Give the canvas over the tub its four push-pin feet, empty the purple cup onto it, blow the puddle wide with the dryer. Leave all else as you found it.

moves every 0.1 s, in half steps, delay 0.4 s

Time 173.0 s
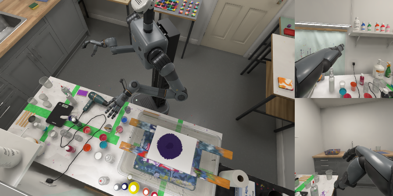C562 R371745470438562451422455543076t517500624i528592625m506593625r483593621e491760519 L441746351427562470502545589028t558397574i533357597m506347601r478356597e564748388

B525501538
R502498504 B518501528
L502498504 B511501517
R504498508 L501498506
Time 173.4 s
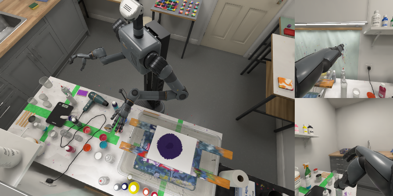C562 R360745434448561440415455527076t517500624i528592625m506593625r483593621e469760506 L450746331434561457485545588028t558397574i533357597m506347601r478356597e564748390

hold
hold
hold
hold
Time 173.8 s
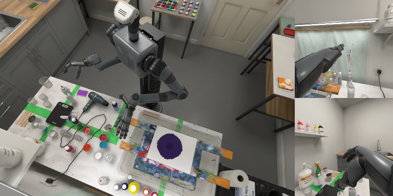C562 R357745420453562437413455521076t517500624i528592625m506593625r483593621e462760501 L454747323437562453479545587028t558397574i533357597m506347601r478356597e564748391

Li500498497 B500500500
Lt505502502i500501500m500501501
Lt520521513i499509509m500508507r500503503
Lt520551531i497522519m500519515r501512511
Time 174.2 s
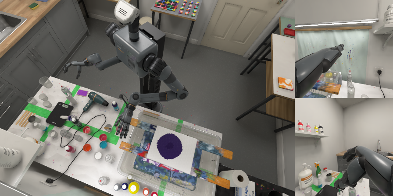C562 R357745421453561437413455521076t517500624i528592625m506593625r483593621e462760502 L454746324437561452479545587028t558397574i533357597m506347601r478356597e563748391

Lt496578545i497530521m500535520r502523518
Lt453592539i497526515m500534516r503526517
Lt445571521m500524509r502522512
Lt455544503m500514503r502517507
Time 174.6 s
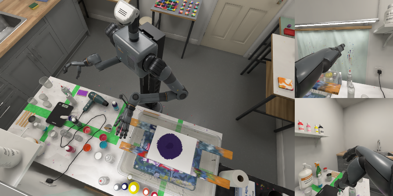C562 R357745421453561437413455521076t517500624i528592625m506593625r483593621e462760502 L454746324437561452479545587029t564401576i533361601m506349603r478356598e563748391

hold
Lt489508498
Rt505503501i500503500m500501500 Lm500501500
Rt530518500i501512498m500510500r500504500
